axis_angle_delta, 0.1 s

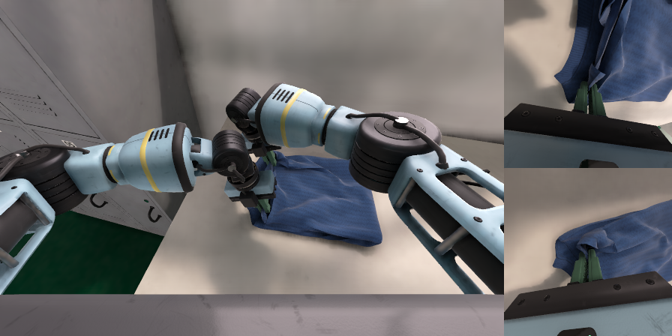R 583 -61 828, -5 -38 -92, -15 -91 38, 4. L 426 -32 828, -10 -36 -93, -12 -92 38, 5. Base. Head 0 52. Camera 189 0 1303, 62 0 -79, 0 -100 0

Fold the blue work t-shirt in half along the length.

right position: 0.3 0.9 -0.2; rotation: 0.00 -0.45 0.89 1.1; gripper: 0.3
left position: 0.1 0.7 -0.2; rotation: 0.00 0.00 1.00 0.5; gripper: 0.4
base: 0.0 0.0 0.0
